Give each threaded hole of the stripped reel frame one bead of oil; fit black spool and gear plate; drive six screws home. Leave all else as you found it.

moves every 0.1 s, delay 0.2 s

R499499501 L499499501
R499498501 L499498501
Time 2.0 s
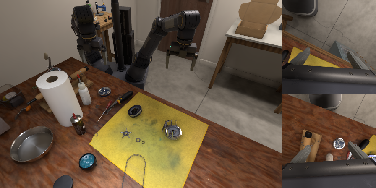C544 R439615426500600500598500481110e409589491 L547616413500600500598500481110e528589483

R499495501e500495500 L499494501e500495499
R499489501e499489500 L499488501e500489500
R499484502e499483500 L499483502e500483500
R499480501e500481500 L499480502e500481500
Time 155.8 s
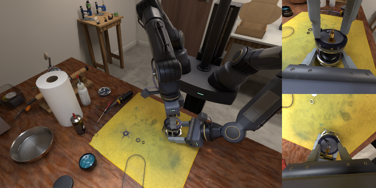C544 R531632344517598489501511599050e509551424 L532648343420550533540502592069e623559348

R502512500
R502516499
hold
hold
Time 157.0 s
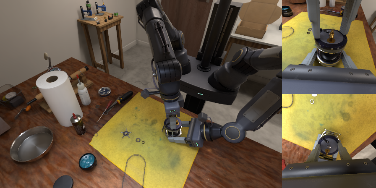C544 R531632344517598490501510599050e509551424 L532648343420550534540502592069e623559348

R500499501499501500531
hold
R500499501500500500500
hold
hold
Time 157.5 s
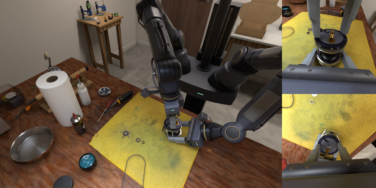C544 R531632344517598489501511599050e509551424 L532648343420550533540502592069e623559348

hold
hold
hold
R500500501
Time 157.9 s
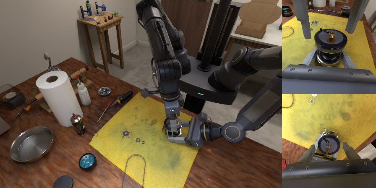C544 R531632344517598489501511599081e509551424 L532648343420550533540502592069e623559348

R501504501
R502507500
R502509500
R501508500
R501505500
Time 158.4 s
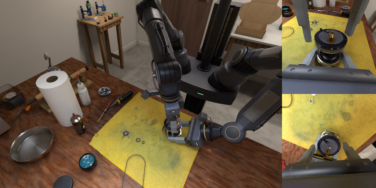C544 R531634343517598489501511599081e509551424 L532648343420550533540502592069e623559348

hold
R500500501
hold
R500499501500500500460
R500499501500500500460
R501499501500500500460
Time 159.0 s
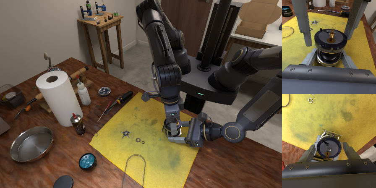C544 R531636343517598489501511599081e509552423 L532648343420550533540502592069e623559348

hold
hold
R500500501500500500460
R500500501500500500490
R500500501500500500490
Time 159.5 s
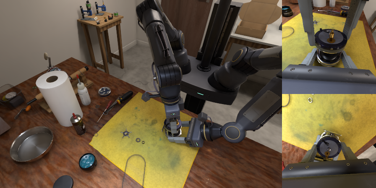C544 R532636343517598490501510599069e509552423 L532648343420550533540502592069e623559348

R500500501499500500490
hold
hold
R500500500500500500500
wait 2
R500500501
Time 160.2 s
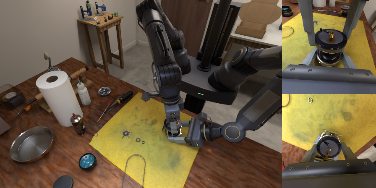C544 R532636343518598489501511599069e509552423 L532648343420550533540502592069e623559348

hold
hold
R500498501
R499496501
hold
hold
R500498501500500500513
R500499501500500500519
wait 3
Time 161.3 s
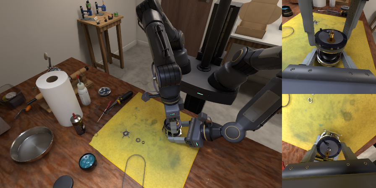C544 R532636343518598490501510599069e509552423 L532648343420550534540502592069e623559348

hold
hold
R498484502
R494467505
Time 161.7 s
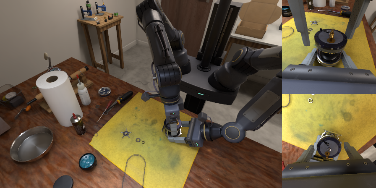C544 R531635343518598489501510599088e509552423 L532648343420550533540502592069e623559348

R485460511
R477465518500500500494
R468468523500503500500
R466473526501507500488
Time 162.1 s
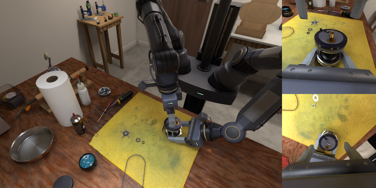C544 R527623346518598489501511599088e508548427 L532648343420550533540502592069e623559348

R468481526502513500500
R473487523503519500490
R478492520504522500500
R482494518504524500496 L501500501
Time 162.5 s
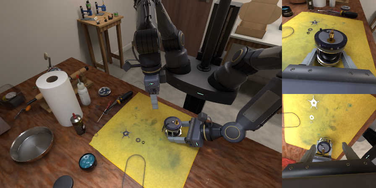C544 R513613356516598488515509598073e505542440 L532648343420550533540502592069e623559348

R484496516504524500500 L501492501
R485497516504524500494 L503482501
R486497516504525501500 L508473503500499502500
R487498516503526501494 L516470504502497504500
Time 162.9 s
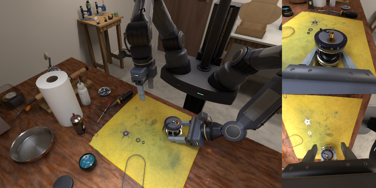C544 R505611364512599489549504587063e506539446 L532646343421551533540502592069e623558349

R487498515502526501500 L525470504503496505500
R487499515502525500494 L529472505503496506500
R486499514502525500500 L531473506503495507500
R486499515502526500494 L531474506503495507500
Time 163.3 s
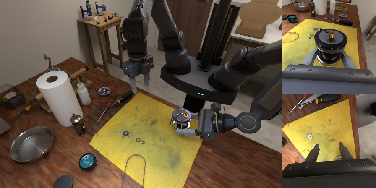C544 R499610370507599489578501563051e508536451 L540634344417546531535502594069e631550355

R487498515502525501500 L531474506503496506500
R486498515501525501494 L528476505503497506500
R486498515501525501500 L518484503502498504500
R486499515501526500494
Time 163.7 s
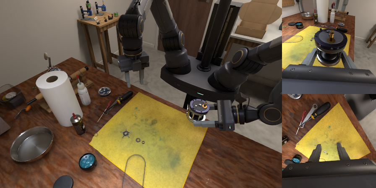C544 R493609376503599490596500529039e510533455 L553623346411537526529501596069e643543363

R486498514500526500500
R487499515500525501494
R487498515500525501500
R486498515500526501494
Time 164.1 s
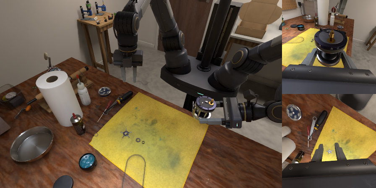C544 R487609382499600491600500490027e512532459 L556621347410534526528500596069e646541366

R487498515499525501500
R487498515499525501494
R487498515498525501500
R486498515498525501494
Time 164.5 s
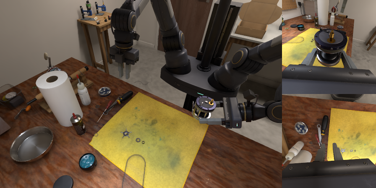C544 R481608388494599491589501454015e514530463 L556621347410534526528500596069e646541366

R486499515498526500500
R487499514498524500500
R493499509499514501500
R498499504500505501500
